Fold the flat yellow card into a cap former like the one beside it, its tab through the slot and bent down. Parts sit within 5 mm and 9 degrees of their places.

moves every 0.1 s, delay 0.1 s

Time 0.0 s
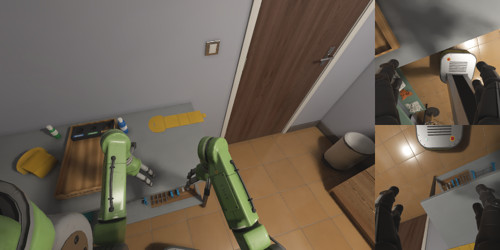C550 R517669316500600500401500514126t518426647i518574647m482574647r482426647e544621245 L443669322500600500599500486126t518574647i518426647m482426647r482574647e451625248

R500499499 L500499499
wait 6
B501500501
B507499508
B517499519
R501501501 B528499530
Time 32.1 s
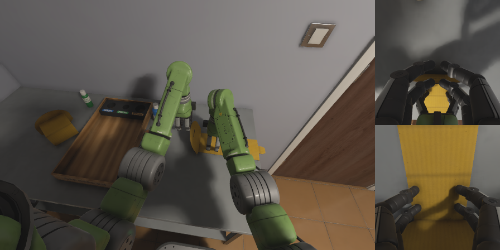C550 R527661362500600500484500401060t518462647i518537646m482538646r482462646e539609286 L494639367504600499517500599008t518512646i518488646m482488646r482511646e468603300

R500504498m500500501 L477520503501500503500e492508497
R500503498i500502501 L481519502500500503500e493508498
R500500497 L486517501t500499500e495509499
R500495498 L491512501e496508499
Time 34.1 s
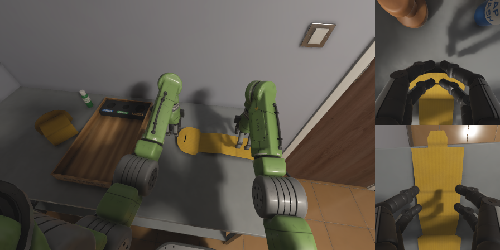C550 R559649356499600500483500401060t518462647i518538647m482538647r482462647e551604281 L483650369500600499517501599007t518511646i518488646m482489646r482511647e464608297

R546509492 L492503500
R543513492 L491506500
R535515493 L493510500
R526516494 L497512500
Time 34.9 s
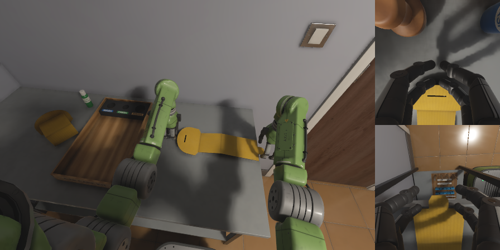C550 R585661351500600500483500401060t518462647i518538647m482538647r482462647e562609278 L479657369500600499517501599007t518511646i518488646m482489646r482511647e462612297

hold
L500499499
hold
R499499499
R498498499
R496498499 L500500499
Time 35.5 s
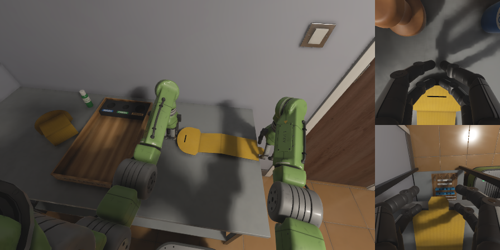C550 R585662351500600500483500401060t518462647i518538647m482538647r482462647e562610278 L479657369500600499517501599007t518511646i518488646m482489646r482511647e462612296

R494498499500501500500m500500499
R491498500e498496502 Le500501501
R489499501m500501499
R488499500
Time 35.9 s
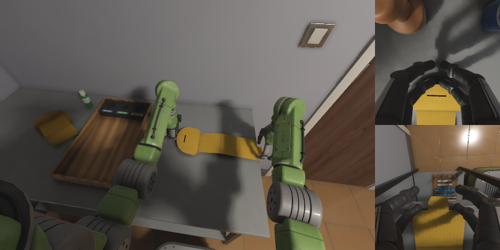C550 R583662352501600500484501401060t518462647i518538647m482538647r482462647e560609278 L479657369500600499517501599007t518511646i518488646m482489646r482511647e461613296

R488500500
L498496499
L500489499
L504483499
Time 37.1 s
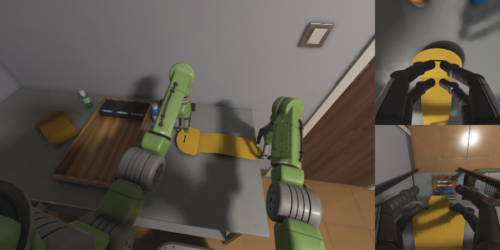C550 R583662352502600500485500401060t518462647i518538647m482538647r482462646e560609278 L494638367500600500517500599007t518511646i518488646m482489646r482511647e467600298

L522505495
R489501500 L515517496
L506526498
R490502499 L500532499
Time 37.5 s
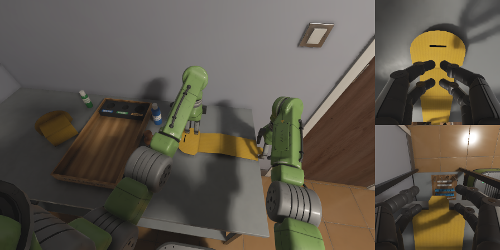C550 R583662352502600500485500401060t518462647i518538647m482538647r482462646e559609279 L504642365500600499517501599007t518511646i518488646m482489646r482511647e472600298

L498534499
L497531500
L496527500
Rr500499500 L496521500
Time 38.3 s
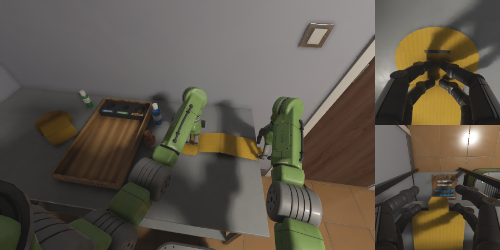C550 R583662352502600500485500401060t518462647i518538647m482538647r482462646e560609279 L504662366500600500517500599006t518511646i518489646m482489646r482510646e471612297

hold
Lt500501501i500500501m500499501
R493501500 Lr500501501
R498500499m500501500r500501500 L496503499
R500498498r500501499 L494504499
R500494498 L493504499
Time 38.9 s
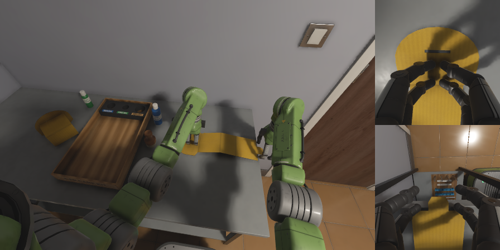C550 R584662352501600500485500401060t518462647i518538647m482538647r482461647e561609279 L504661366500600500517500599006t518511646i518489646m482489647r482511647e472612297

R498493499m500501499 L494502499t501502501
R496496500 L495498499
R496500500 L494491499r500501500
R498502500500500500500 L491481500i500499500
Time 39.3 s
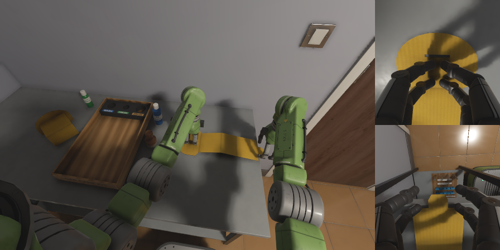C550 R584660352500600500483500401060t518462647i518538647m482538646r482462646e562608278 L503661366500600500517500599007t519512647i518489647m482489647r482511647e472612296

R499504499 L482477501t500499500
R499504498 L471479503
R498503498 L464485505
L461491506r500499500
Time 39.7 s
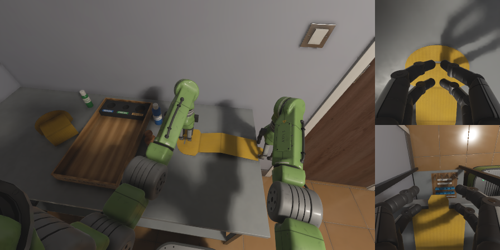C550 R583662352500600500483500401060t518462647i518538647m482538646r482462646e561609278 L495653366500600500517500599007t519512647i518489647m482489647r482512647e468609296

R499502499m500500501 L463499506
L470504505
Rr500501501 L479508503
L488512501
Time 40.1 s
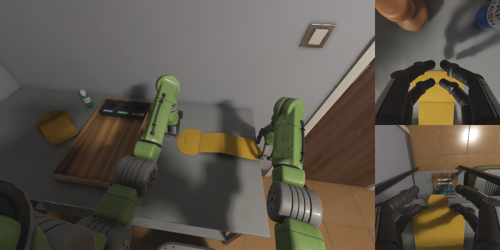C550 R584662352500600500483500401060t518462647i518538647m482538646r482462646e562609278 L480652369501600500517500599007t519511647i518488647m482489647r482511647e462609297

L495512500
L499508499
L501504499
L501502499
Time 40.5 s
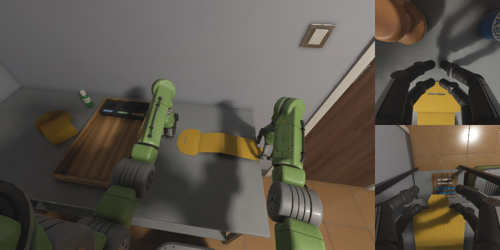C550 R583662352500600500483500401060t518462647i518538647m482538647r482462647e562609278 L477657370500600500517500599007t519511647i518488647m482489647r482511647e461612297

hold
hold
hold
R495502499
R491501500
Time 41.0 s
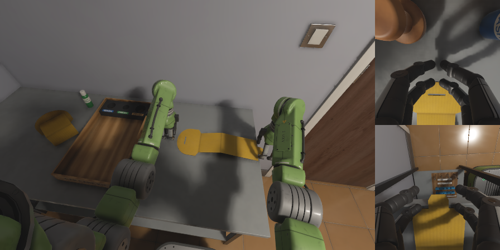C550 R584662352500600500483500401060t518462647i518538647m482538647r482462647e562609278 L477657370500600500517500599007t519511647i518488647m482489647r482511647e461612297

R493498500r500500499
R496493499
R492483500
R482476502r500499500
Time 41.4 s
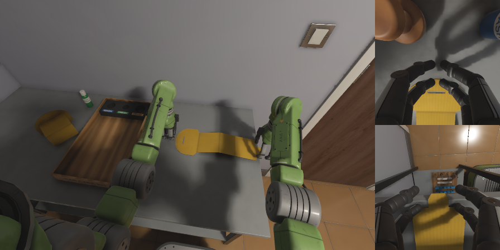C550 R581661352500600500483500401060t518462647i518538647m482538647r482463646e561609278 L477657370500600500517500599007t519511647i518488647m482489647r482511647e461612296

R469478504
R457484506
R451491508
R450496508
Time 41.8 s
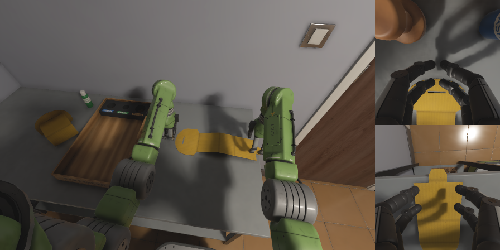C550 R568652354500600500483500401060t518462647i518538647m482538647r482462646e556605279 L477657370500600500517500599007t519511647i518488647m482489647r482511647e461612296

R449499507
R449500508
R450503508
R453505507
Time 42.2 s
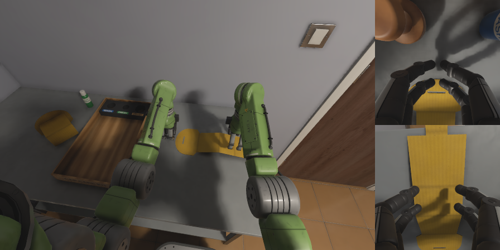C550 R546652358501600500483500401060t518462647i518538647m482538647r482462646e547605282 L477657370500600500517500599007t519511647i518488647m482489647r482511647e461612296

R463509505 L500499499
R475512503 L500498499
R488514501 L500497499
R496515499
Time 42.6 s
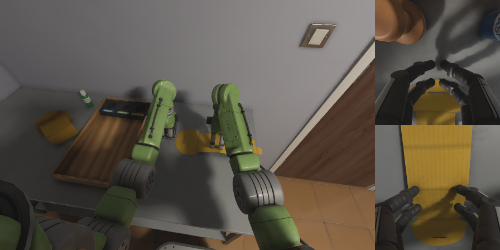C550 R530656361501600500483500401060t518462647i518538647m482538647r482462646e541607285 L477657370500600500517500599007t519511647i518488647m482489647r482511647e461612296

R500515499 L501498499
R501513499
R501507499
Ri500499500m500499500 L500499499
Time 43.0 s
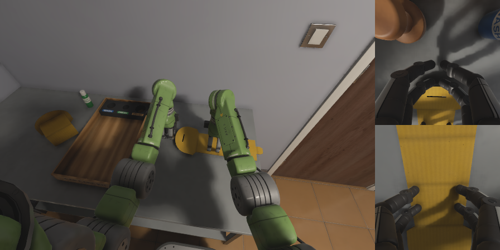C550 R528661361500600500483500401061t518462647i518539647m482539647r482462646e540610286 L477656370500600500517500599007t519511647i518488647m482489647r482511647e461611297

hold
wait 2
Ri500499500r500500501
L501499499
L503499499
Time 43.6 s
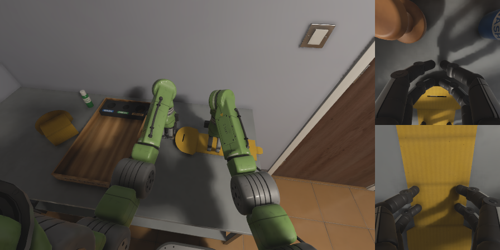C550 R528662362500600500483500401061t518462647i518539646m482539646r482462646e540609286 L477656370500600500517500599007t519511647i518488647m482489647r482511647e461611297

L505498499
L506498499
Rr500499500 L506495499
Ri500498500m500498500 L507489498t499500499m500500499
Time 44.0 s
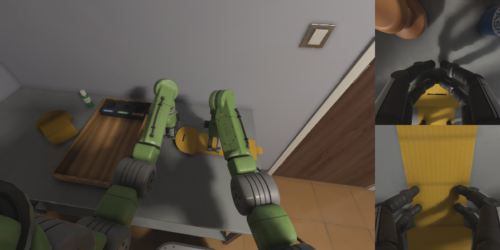C550 R528661362500600500483500401061t518462647i518539646m482539646r482463647e540610286 L479656370500600500517500599007t519511647i518488647m482488647r482511647e462611297

L510482498r500501500
Rr500499501 L514478497
L518477497
L520478496500500498500
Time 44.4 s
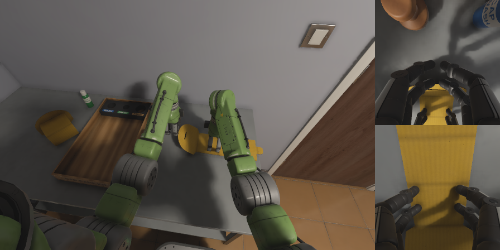C550 R528662362500600500483500401061t518462647i518538646m482538646r482462646e540610286 L483647369500600500517500599007t518511646i518488647m482488646r482511646e464607298

L523480495499500497500
Ri500498501m500498501 L524484495499500496500
L525488496499500496500m500501501
L525491496499500496500
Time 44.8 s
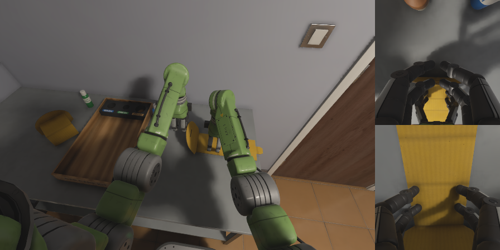C550 R528661362500600500483500401061t518462647i518538646m482538647r482462647e540610286 L493639368505600499517500599007t518511646i518488647m482489646r482511646e467600298

L522495496499501496500r500501501
Rr500499500 L516498497
L510498498
Rm500498500
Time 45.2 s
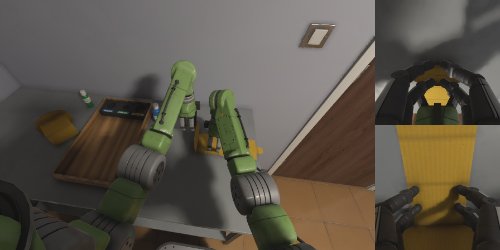C550 R528661362500600500483500401060t518462647i518538647m482538647r482462647e540610286 L501637366509600498518500598007t518511646i518488647m482489647r482512647e469598298

Ri500498500 Lm500499500
L500500499r500499500
hold
L498499500
L493498501500500501500
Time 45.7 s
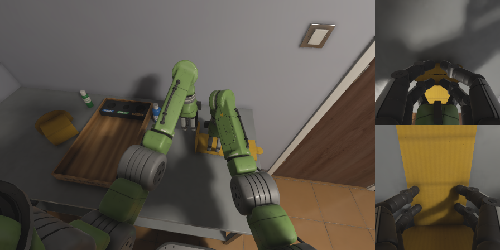C550 R528661362500600500483500401060t518462647i518538647m482538647r482462647e540610286 L501637366509600498518500598007t518511646i518488647m482489647r482512647e470598298

L491499501500500503500
L493500501501500504500
Rm500498500 L497501500501500504500r500500499
L499502500
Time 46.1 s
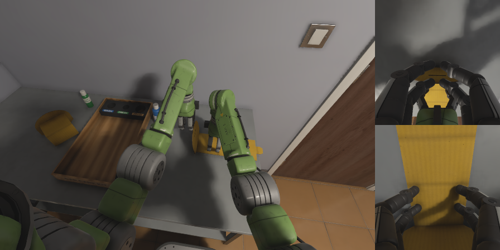C550 R528661362500600500483500401060t518462647i518538647m482538647r482462647e540610286 L498637367505600499518500598007t518511646i518488647m482489647r482511647e469597298

hold
Rr500499500
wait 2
R501500499
R503494498
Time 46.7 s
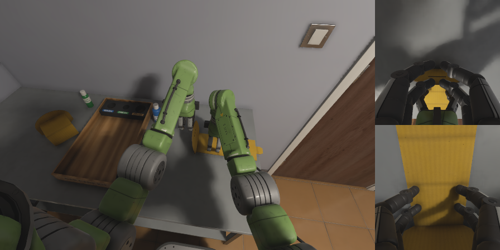C550 R528661362500600500483500401060t518462647i518538647m482538647r482462646e540610286 L498637367503600499518500598007t518511646i518488647m482489647r482511646e470597298

R510486497m500499500
R520480495i500501500m500501500r500501500 Lr500500501
R534484492
R546491490
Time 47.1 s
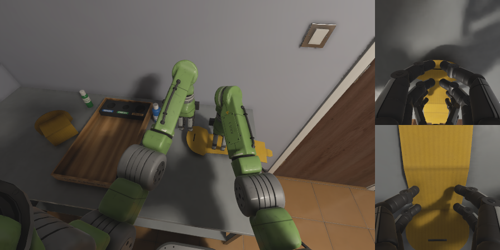C550 R535656360500600500483500401059t518462647i518537647m482537647r482461647e542608284 L498637366503600499518500598007t518511646i518488647m482489647r482511647e470597297

R550496490i500501500m500501500
R551499491
R551500491 L500500499
R551501490
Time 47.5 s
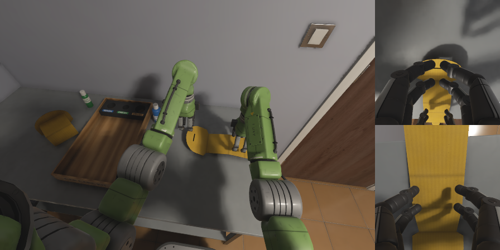C550 R557654356500600500483500401060t518462647i518538647m482538647r482462647e550608281 L498637366503600499518500598007t518511646i518488647m482489647r482511647e469597298

R549501490
R545503491
R536506493
R526509494
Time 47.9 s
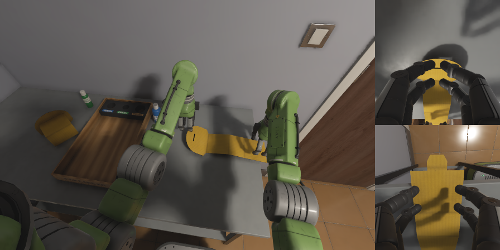C550 R578656352500600500483500401060t518462647i518538647m482538647r482462647e558608279 L498637366503600499518500598007t518511646i518488647m482489647r482511647e469597298

R514512496
R505512499
R500510499
R499507499
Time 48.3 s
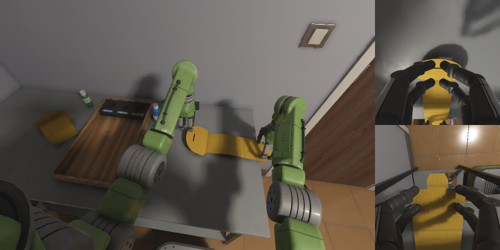C550 R583661351500600500483500401060t518462647i518538647m482538647r482462647e561610278 L498637366503600499518500598007t518511646i518488647m482489647r482511647e469597298

R499505499
hold
hold
hold
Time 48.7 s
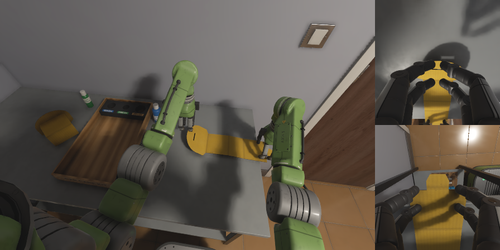C550 R583662352500600500483500401060t518462647i518538647m482538646r482462646e562610279 L498637367503600499518500598007t518511646i518488647m482489647r482511647e470598298

R500499498500501500500 L491503504500501501500
R502494497500502500500e500501500 L483507508e494499504
R513492497 L481513506501500502500
R523492496 L482519502501500502500
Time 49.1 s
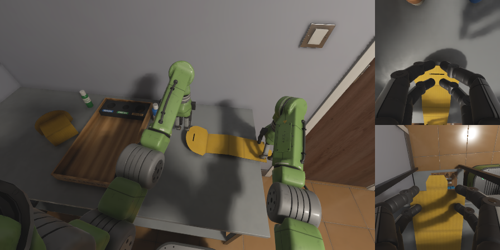C550 R584660351499600500481500402060t518462647i518538647m482538647r482462646e562611278 L493640369502600499518501598007t518511646i518488647m482489647r482511647e468598299

R524498495 L488522500
R520504496 L494521500
R511510497 L498518499500500501500
R503511498500500499500 L499513499
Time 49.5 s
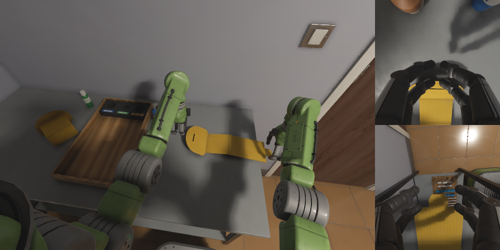C550 R594661350499600500481500402060t518462647i518538647m482538647r482462646e566610279 L489649369501600499518501598007t518511646i518488647m482489647r482511647e466603298

R500507499 L500506499
L499501499
hold
hold
R497501499 L501503498
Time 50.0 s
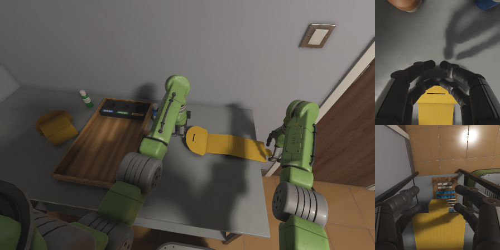C550 R594664350500600500481500402060t518462647i518538647m482538647r482462646e566611278 L489652369500600499518501598007t518511646i518488647m482489647r482511647e466605297

R494503499 L503506497
R495502499 L505504497
R497500499 L505499498
L504494498
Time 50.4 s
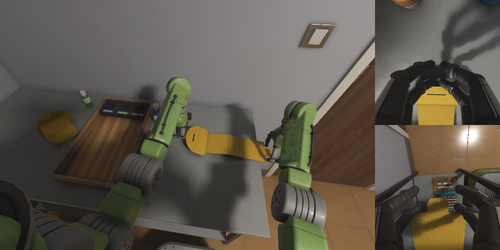C550 R593665349500600500481500402060t518462647i518538647m482538647r482462646e565612278 L490654369500600499518501598007t518511646i518488647m482489647r482511647e467606297

L504491498
L506489498
L507487498
L511482497
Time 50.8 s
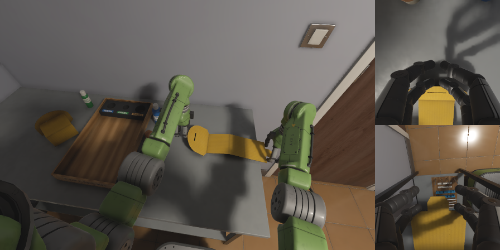C550 R593665349500600500481500402060t518462647i518538647m482538647r482462646e565612278 L493651368500600499518501598007t518511646i518488647m482489647r482511647e468604297

L516479496
L521478495
L523480495
L524488494
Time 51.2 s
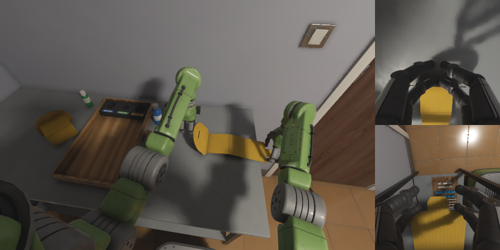C550 R593665349500600500481500402060t518462647i518538647m482538647r482462646e565612278 L500642367500600500518500598007t518511646i518488647m482489647r482511647e471599298

R499498499 L525494494
R500498499 L524503494
R500498499 L522511495
R500497499 L515519496
